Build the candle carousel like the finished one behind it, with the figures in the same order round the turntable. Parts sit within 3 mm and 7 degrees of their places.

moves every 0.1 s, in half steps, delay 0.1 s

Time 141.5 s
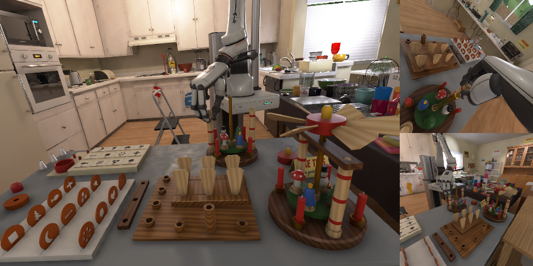C521 R505551426497600497414495448010t521550677i534582678m509581679r486561579l469560572e551423529

R500500500
Rt501512497i498494498
Rt500505499i499497499m500498499
R499500502t500499500i500501500m500501500
hold
Rt500498500i500502500m500502500
Rt500498500i500502500m500502500
R502498501t500496500i500504500m500505500r500500501l500500501
R502486501t500491500i500509500m500510500r500499502l500499502
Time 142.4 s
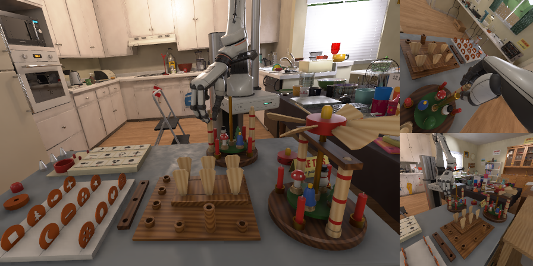C521 R505551426497600497415495448017t521547677i534585678m509584679r486561579l469560572e550423528

R502472501m500510500r500497509l501497507
R502458501r500498506l501496509
R503448503m500502499r500496506l501499505
R502452501r500497505l500500504
R502466501
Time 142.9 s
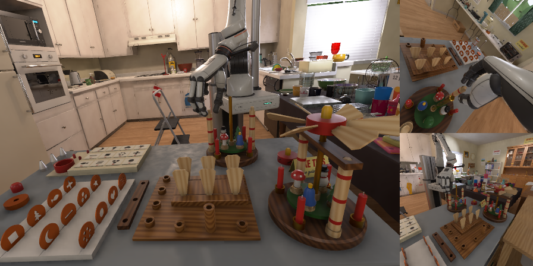C521 R505541426496600496415495448034t521539677i534594678m509595678r486557588l469557580e552422536

R502482501r500500503
Rr500501502l501500502
Rr500501502
Rr500501502l501499501
Rl500499501
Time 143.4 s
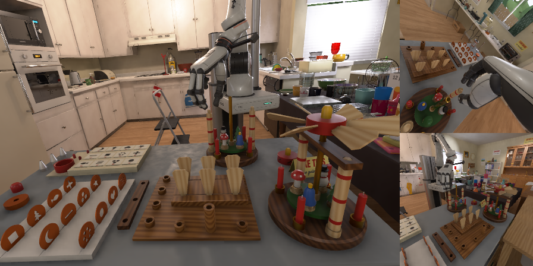C521 R506538426496600497415495448035t521538677i534594678m509594678r486556593l470556584e552422537

Rt500497500i499506501m500497498
Rt500482502i497522503m498481485
Rt500464502i494536502m498470461
Rt500454499i491539499m500471445
Rt501464496i493530496m501490450l501500500
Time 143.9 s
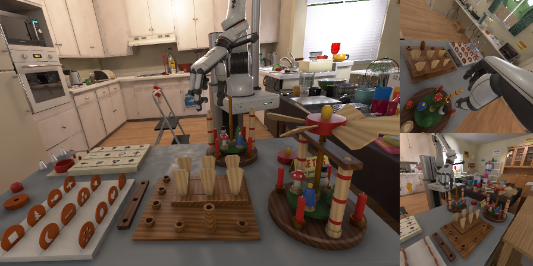C521 R506538426496600497415495448072t521504679i528630681m507563638r486557594l469556585e552422537

Ri494518495m501498473
Ri496508497m501499489
Rm501499494
R499498502t500501500i499499500
R491488498501498498500t500507501i500493501m500501497
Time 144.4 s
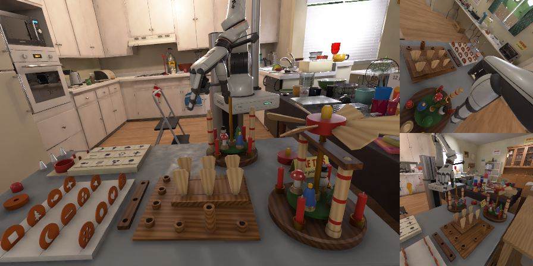C521 R505538427496600497415495448096t522485675i521644678m509561606r486557594l470556585e552422537

R481474491501494498500t500512501i500489500
R466458481503488500500t500515501i500492499
R453446475503484500500t500513500
R438446467503478497500t500512500i500494499
R427456459503474497500t500512500i500489500
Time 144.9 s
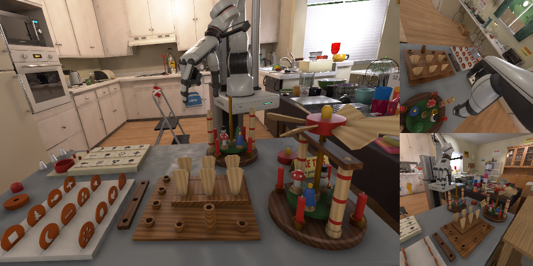C521 R495526421498600499422498438070t522505677i522630678m509562606r486557594l470556585e551422535

R419478456504470498500t500512500i500488500
R419502456504468498500t500511500i500488500
R421528457503466497500t500501500i500498500
R430546462503466497500t500498500i500499500
R437560466503466497500t500503500i500497500
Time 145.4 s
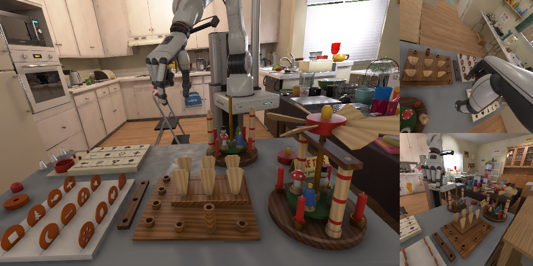C521 R474529409501600505444505417053t522515677i522617678m509562606r486557594l470556585e539427519

R441572467503464497500i500494500m500500499r500500499l500500499
R441586464503462497500t499500500i500499500m500501500r499500500l500499500
R441592464503460497500t500501500i500499500m500501500
R440598466504460495500m500500501r500500501l500500501
R441602467504464495500t500502500
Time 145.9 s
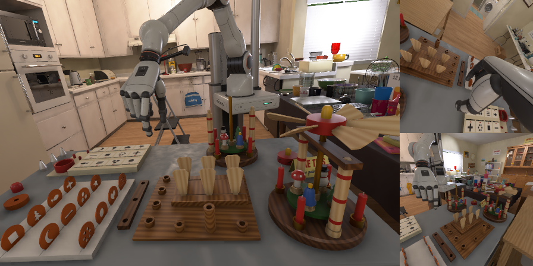C521 R457552400502599511478511403048t522518677i522613678m509562605r486556594l470555585e518442499

R448598471503470497500
R460588478501476498500
R477570487498484499500
R490550499497492500500
R499528504
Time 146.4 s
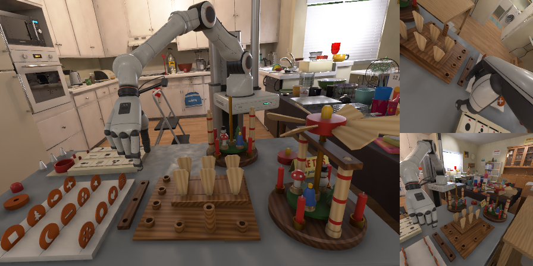C521 R446573394502599514498514401047t522519677i522613678m509562606r486557594l469555585e504461488

hold
hold
hold
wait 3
R503498503
hold
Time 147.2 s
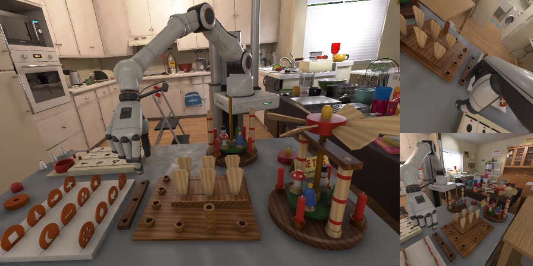C521 R447575395501599513498513401047t522519677i522613678m509562606r486557594l469555585e504461488

R503498503
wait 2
R503516503
R503534503
R503542503
R502532501
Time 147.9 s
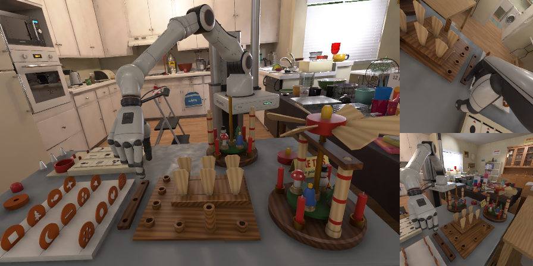C521 R447581395502599514498514401047t522519677i522613678m509562606r486557594l469555585e503464487

R502516510
R504504520
R505500531
R505500537
R504500541
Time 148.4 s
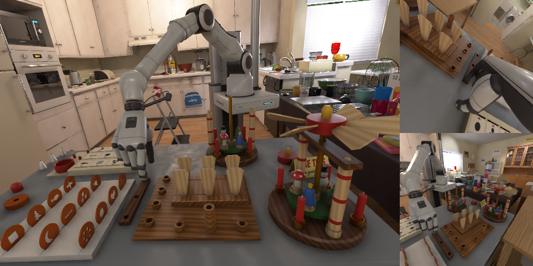C521 R448583400501599513498513401047t522519677i522613678m509562606r486557594l469555585e503461489

R504498544
R506498545
R506500545
R506498545
R506500545
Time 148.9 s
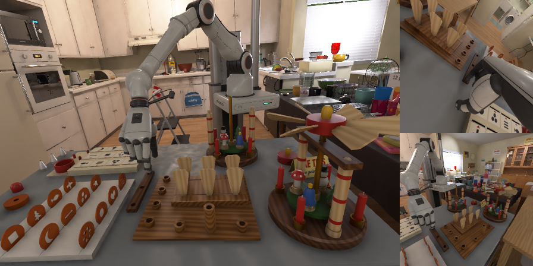C521 R449583411501599513498513401047t522519677i522613678m509562606r486557594l469555585e504455495

R506500542
R506498542i499499500
R506498545
R506500542
R505498539
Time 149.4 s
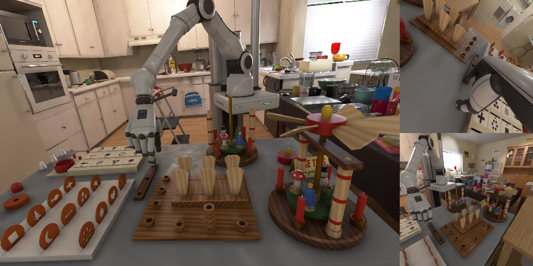C521 R450583423501599513498513401047t522519677i521613678m509562606r486557594l469555585e505450500

R505498537
R505500531i501500500
R504498522
R502490513
R503484505
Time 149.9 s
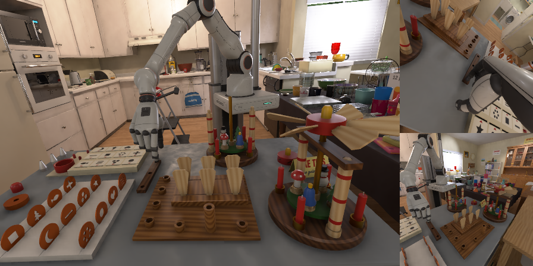C521 R451583430501599513498513401047t522519677i521613678m509562606r486557594l469555585e506447504

R502486501
hold
hold
hold
R502478501t500501499i500497495
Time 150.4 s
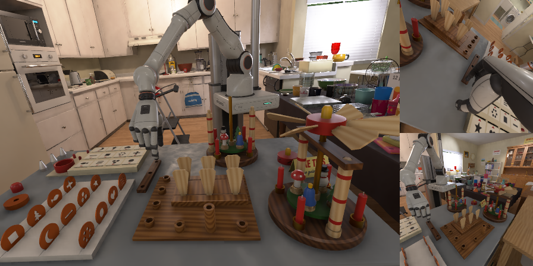C521 R451581430501599513498514401047t522519677i521613678m509562606r486557594l469555585e506446504

R503456500500506500500t500506492i500492485
R500436494497524500500t501511483i502489480
R501430487494542500500t501508484i502490485
R500434479494550500500t500502492i501497493
R500448473494550500500t501504493i501497498
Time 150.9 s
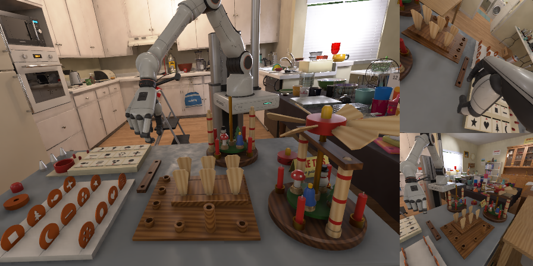C521 R451566427505599509471510405029t523530660i523599657m509562606r486557594l469555585e515438509

R498458469493546502500t500501498i500498499m500500499
R500470473494540500500t500503498i501495499m500500498r500501498l501500498
R500476476496536502500t501502498i500499500m500500499r500501500l501500500
R501480477496532502500t501504497m500500501
R501482477496530502500m500500501r500500501
